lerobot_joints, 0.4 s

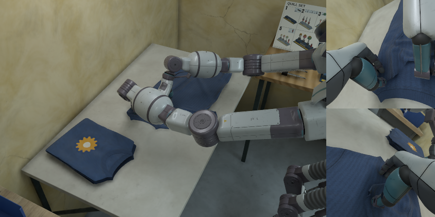R joints 86 16 -52 67 77 -74 -47, 843 45 822, 1 0 -100, 13 99 0, 73, tips 21 10 153, 30 104 155, 6 104 154. L joints 100 20 -70 43 95 -59 -47, 980 110 824, 0 0 -100, -51 86 0, 15, tips 21 -40 154, 30 -75 155, 6 -75 154. Torso joints 421. Base. Camera 253 1228 1989, 34 -67 -66, -90 -44 -1
{"right_j1.pos": 86.2, "right_j2.pos": 16.0, "right_j3.pos": -52.3, "right_j4.pos": 67.4, "right_j5.pos": 76.6, "right_j6.pos": -73.6, "right_j7.pos": -47.0, "right_grip.pos": 61, "right_thumb_x.pos": 21.2, "right_thumb_y.pos": 10.5, "right_thumb_z.pos": 153.3, "right_index_x.pos": 29.9, "right_index_y.pos": 103.9, "right_index_z.pos": 154.8, "right_middle_x.pos": 5.7, "right_middle_y.pos": 103.8, "right_middle_z.pos": 154.1, "left_j1.pos": 100.0, "left_j2.pos": 20.0, "left_j3.pos": -69.7, "left_j4.pos": 43.0, "left_j5.pos": 94.6, "left_j6.pos": -58.6, "left_j7.pos": -47.4, "left_grip.pos": 13, "left_thumb_x.pos": 21.2, "left_thumb_y.pos": -40.0, "left_thumb_z.pos": 153.7, "left_index_x.pos": 30.2, "left_index_y.pos": -75.3, "left_index_z.pos": 154.7, "left_middle_x.pos": 5.9, "left_middle_y.pos": -75.5, "left_middle_z.pos": 154.2, "t1.pos": 420.8, "forward.pos": 0.0, "left.pos": 0.0, "turn_left.pos": 0.0}

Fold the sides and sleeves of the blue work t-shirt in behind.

{"right_j1.pos": 85.8, "right_j2.pos": 15.9, "right_j3.pos": -52.1, "right_j4.pos": 67.0, "right_j5.pos": 76.9, "right_j6.pos": -73.1, "right_j7.pos": -47.8, "right_grip.pos": 60, "right_thumb_x.pos": 21.3, "right_thumb_y.pos": 11.9, "right_thumb_z.pos": 153.5, "right_index_x.pos": 29.9, "right_index_y.pos": 104.1, "right_index_z.pos": 154.8, "right_middle_x.pos": 5.8, "right_middle_y.pos": 103.6, "right_middle_z.pos": 154.1, "left_j1.pos": 100.8, "left_j2.pos": 17.2, "left_j3.pos": -68.7, "left_j4.pos": 36.7, "left_j5.pos": 95.2, "left_j6.pos": -59.3, "left_j7.pos": -50.7, "left_grip.pos": 13, "left_thumb_x.pos": 20.9, "left_thumb_y.pos": -39.6, "left_thumb_z.pos": 153.2, "left_index_x.pos": 29.2, "left_index_y.pos": -75.4, "left_index_z.pos": 154.7, "left_middle_x.pos": 5.9, "left_middle_y.pos": -75.4, "left_middle_z.pos": 154.3, "t1.pos": 420.5, "forward.pos": 0.1, "left.pos": 0.0, "turn_left.pos": 0.0}
